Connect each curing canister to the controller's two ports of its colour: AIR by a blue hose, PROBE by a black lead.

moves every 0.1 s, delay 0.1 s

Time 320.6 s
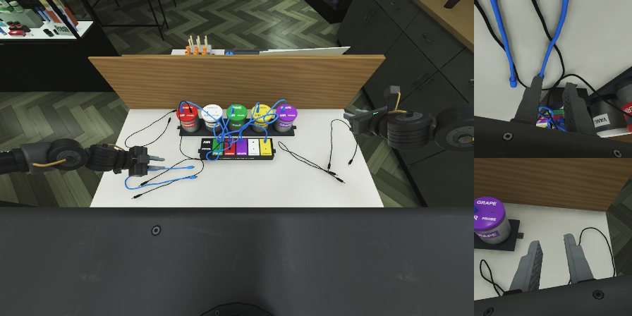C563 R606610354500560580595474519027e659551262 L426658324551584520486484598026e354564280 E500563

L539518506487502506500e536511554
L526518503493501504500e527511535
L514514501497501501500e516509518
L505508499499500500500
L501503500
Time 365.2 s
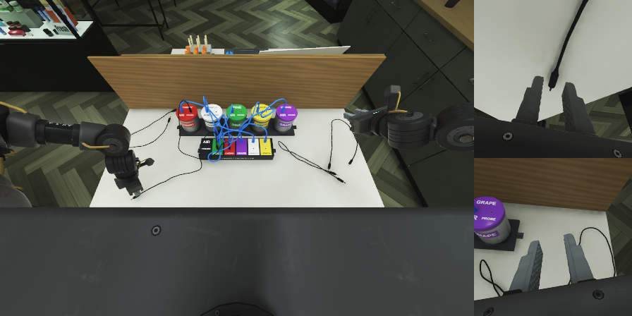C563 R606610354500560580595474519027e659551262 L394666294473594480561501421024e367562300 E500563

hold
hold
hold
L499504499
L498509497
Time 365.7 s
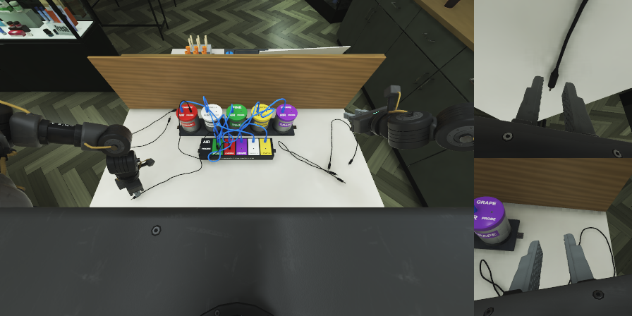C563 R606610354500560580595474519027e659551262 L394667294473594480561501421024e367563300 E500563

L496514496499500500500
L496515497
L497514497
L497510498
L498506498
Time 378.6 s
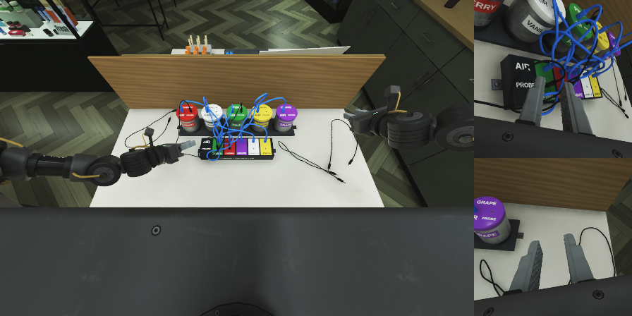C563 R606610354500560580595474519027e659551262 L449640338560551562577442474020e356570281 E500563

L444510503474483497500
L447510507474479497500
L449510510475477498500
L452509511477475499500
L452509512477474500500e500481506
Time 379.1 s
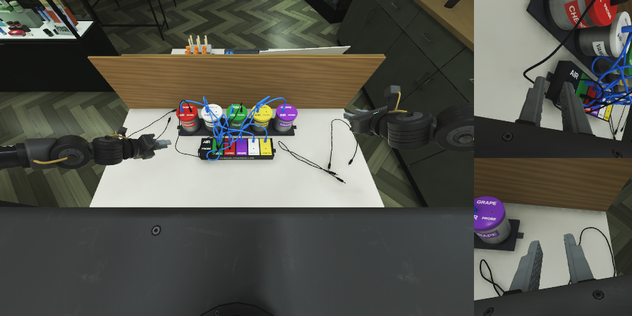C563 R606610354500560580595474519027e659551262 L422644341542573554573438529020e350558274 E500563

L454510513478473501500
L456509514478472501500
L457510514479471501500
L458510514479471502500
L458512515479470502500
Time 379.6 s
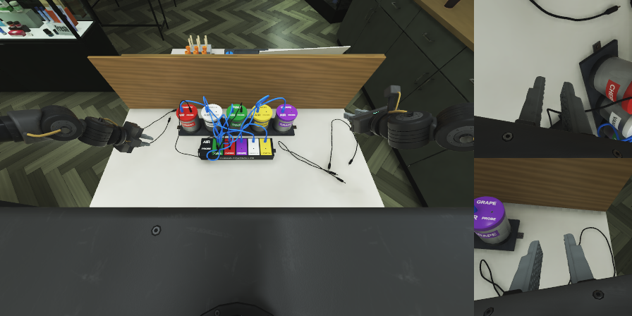C563 R606610354500560580595474519027e659551262 L400649347519591537545459579020e353552281 E500563

L458512516480470502500
L458516516480471503500
L460518516480472503500e529503540
L465521514483477503500
L471523512486483503500
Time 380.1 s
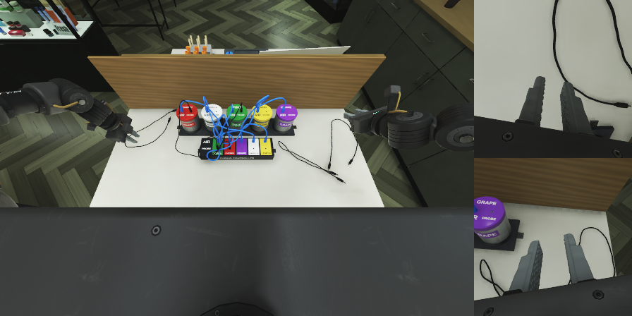C563 R606610354500560580595474519027e659551262 L379657355504600509501491600020e364553299 E500563

L482522507492490502500
L492517503496495502500
L497509500499499501500
hold
hold
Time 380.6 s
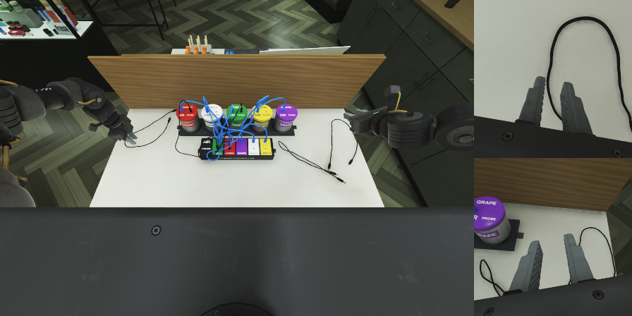C563 R606610354500560580595474519027e659551262 L374664357501600501492499600020e371559305 E500563

hold
hold
hold
L500505499
L499512498
L499519497499500501500
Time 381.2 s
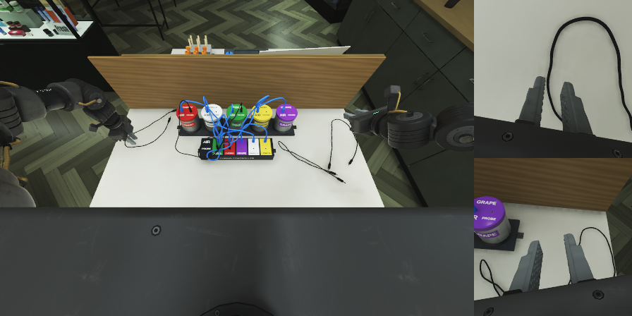C563 R606610354500560580595474519027e659551262 L374667356501600501492499600020e371560306 E500563

L499522498
L500521498
L499515498
L500508498
hold
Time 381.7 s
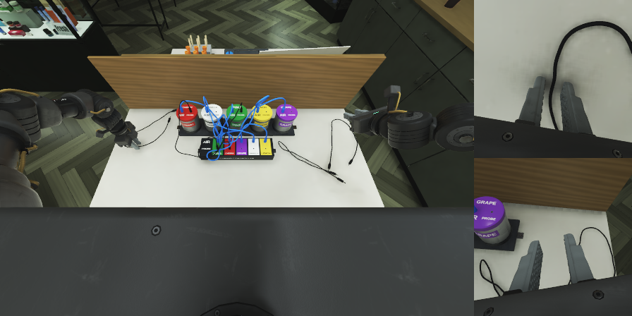C563 R606610354500560580595474519027e659551262 L373675355500600500492500600020e374566307 E500563

hold
hold
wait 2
L500500500499500500480
hold
hold
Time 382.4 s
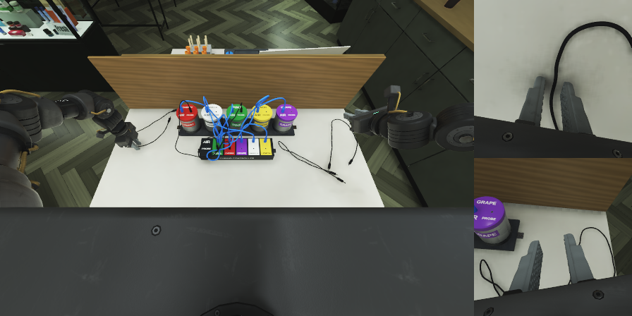C563 R606610354500560580595474519027e659551262 L374675355500600500492500600016e375566307 E500563

hold
hold
hold
hold
hold
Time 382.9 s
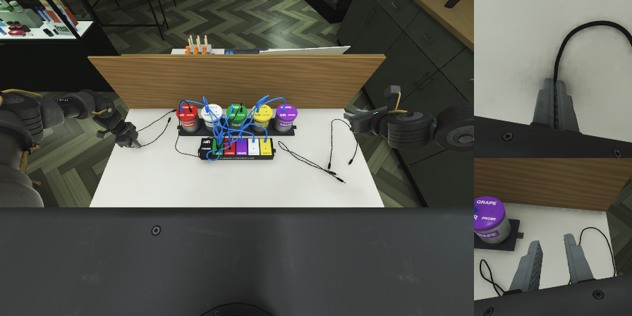C563 R606610354500560580595474519027e659551262 L374675355500600500492500600001e375566307 E500563

L502498494
L504497486
L508495472
L510495460e473487475
L513495451
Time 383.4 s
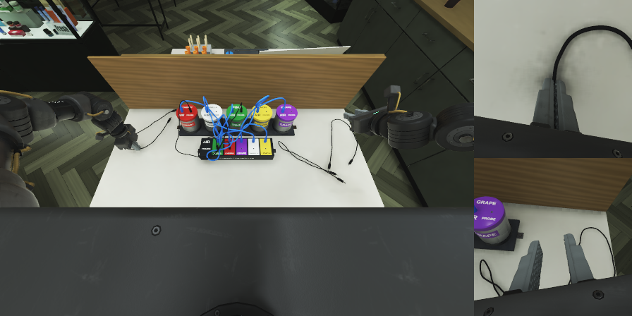C563 R606610354500560580595474519027e659551262 L376674347500600500492500600001e367563300 E500563

L515497447
L517499445
L517500445
L516500446
L516500445e485499474
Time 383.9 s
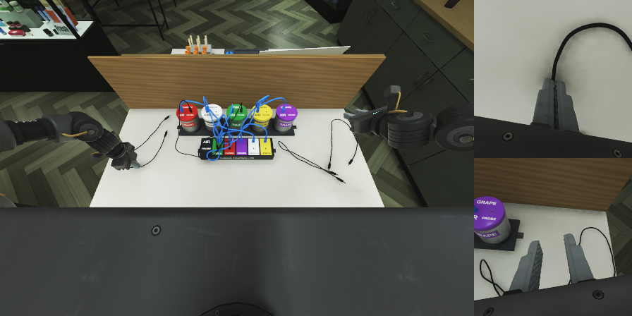C563 R606610354500560580595474519027e659551262 L384673321500600500492500600001e355561284 E500563

L516500444e487498476
L513500446
L499500450
L483500457e483499456
L464500468
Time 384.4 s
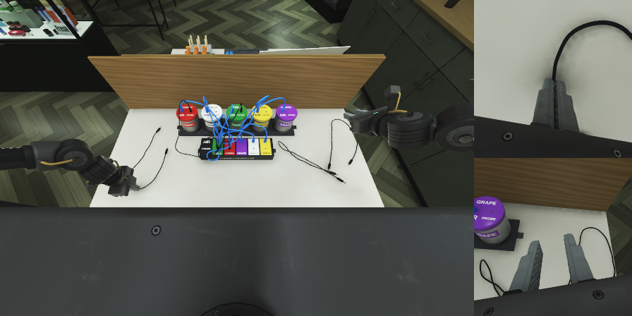C563 R606610354500560580595475519027e659551262 L388673294500600500492500600001e348560268 E500563

L452501479
L450502487
L456503489
L468504493
L480504496
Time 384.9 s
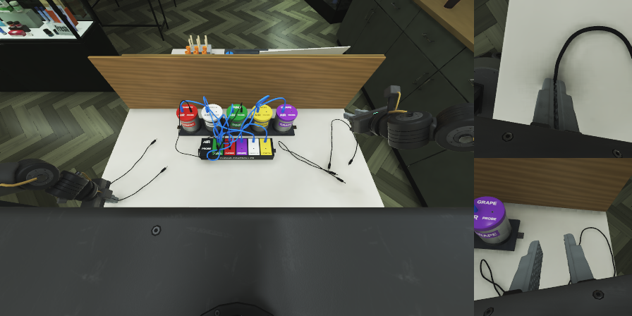C563 R606610354500560580595474519027e659551262 L366674284500600500492500600001e344556251 E500563

L491502498
hold
hold
L500500500
hold
L500500500500500500526
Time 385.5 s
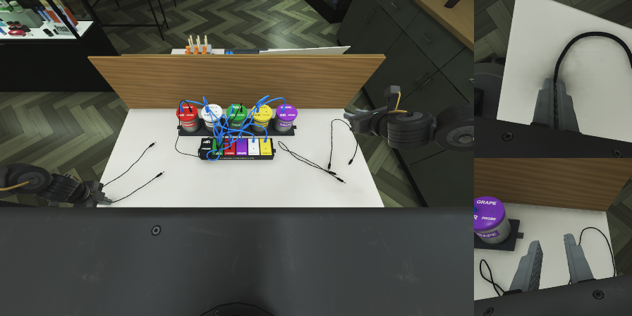C563 R606610354500560580595474519027e659551262 L362675284500600500492500600001e343556250 E500563

hold
hold
hold
hold
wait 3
L502492501500500500496
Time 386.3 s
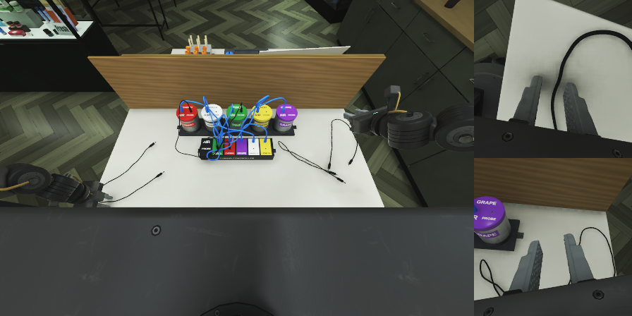C563 R606610354500560580595474519027e659551262 L363675284500600500492500600027e343556250 E500563

L505483503
L515473509501499500500
L527469515501496499500
L539473523502490497500
L547481529503484494500
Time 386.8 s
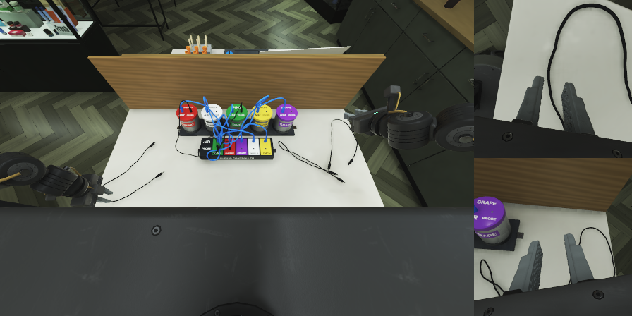C563 R606610354500560580595474519027e659551262 L373662290502600502485499599023e343554250 E500563

L550489532504480492500
L550495532504477492500e508505535
L550499532503475491500
L548501533503475491500
L542507530502478493500
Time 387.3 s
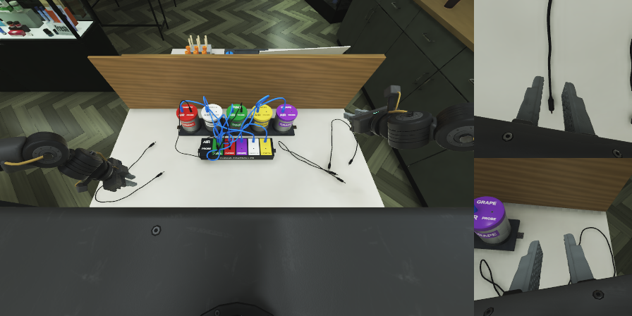C563 R606610354500560580595474519027e659551262 L398660306513599511448497585023e347557267 E500563

L534513527501482495500
L522516518500489497500
L511514509500495498500
L503509502
L500503500
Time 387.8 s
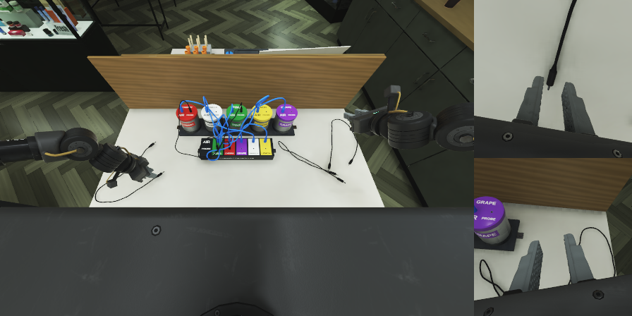C563 R606610354500560580595474519027e659551262 L408666314516598514433500574023e352563278 E500563

hold
hold
hold
L501505500
L501510500
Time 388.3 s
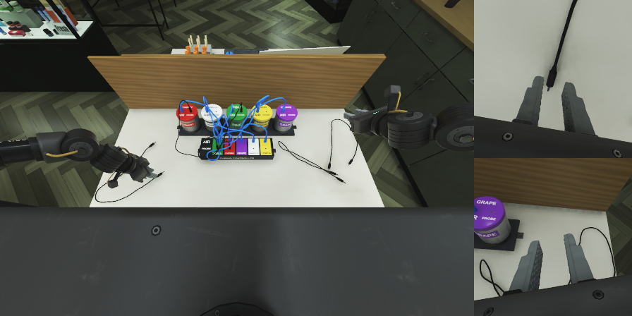C563 R606610354500560580595474519027e659551262 L408667314516598514433500575023e352563278 E500563

L502515501
L502516502
L502514501
L502510501
L501506501
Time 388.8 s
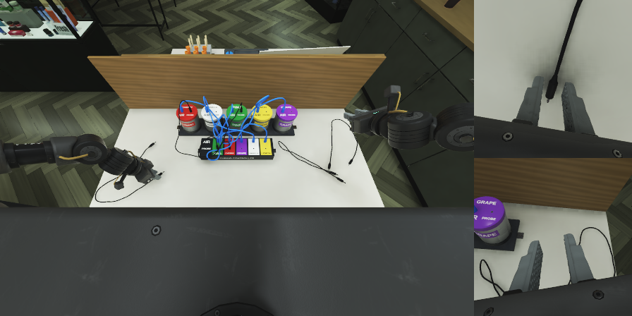C563 R606610354500560580595474519027e659551262 L409674315516598514433500575023e355567280 E500563

L501503501
L500501500
hold
hold
L500500500500500500476
hold
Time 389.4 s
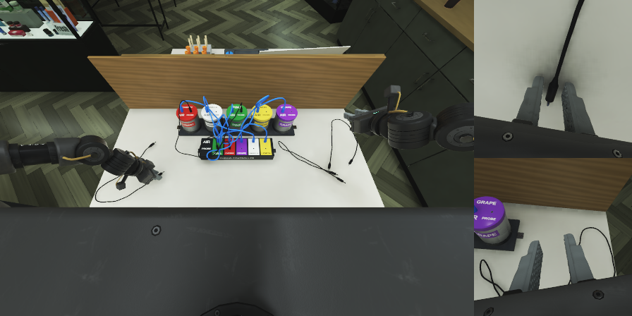C563 R606610354500560580595474519027e659551262 L409675315516598514433500575023e355568281 E500563

hold
hold
hold
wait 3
L501492501
L503483503501501500500
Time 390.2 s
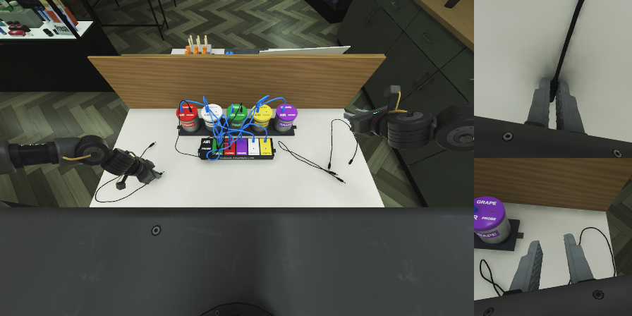C563 R606610354500560580595474519027e659551262 L409674315516598514433500575009e355568281 E500563

L510473508505508500500e498487501
L516469513509516500500e498485502
L521468518514523500500
L523472519518527500500
L523475518520529501500
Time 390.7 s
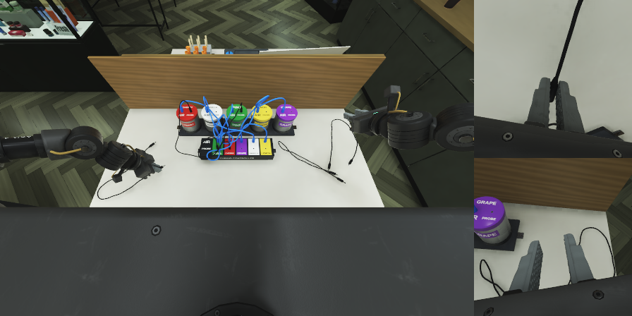C563 R606610354500560580595474519027e659551262 L416661321520595524453488588009e353562280 E500563

L523478517521529502500
L522480516522528502500
L522481516522527503500
L521482516522526504500
L521483515522525505500
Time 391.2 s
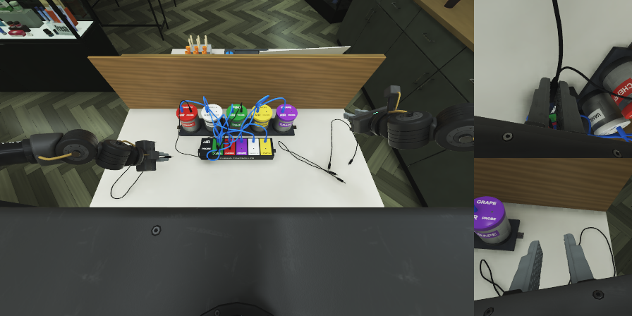C563 R606610354500560580595474519027e659551262 L427650330533583545500453588009e352563276 E500563

L521483515523524505500e500505497
L521483515524523506500
L521483516524522507500
L522483516525521509500
L522483516526519510500
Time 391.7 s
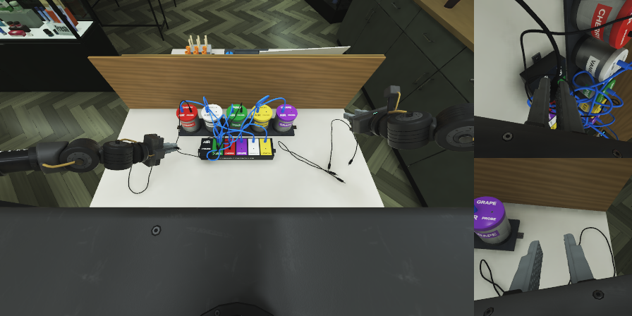C563 R606610354500560580595474519027e659551262 L438642338546567559538426555009e352567276 E500563

L523483516527517511500
L523484517527515512500
L522484519527513513500
L523485519526510514500e514519515
L523485520525508515500
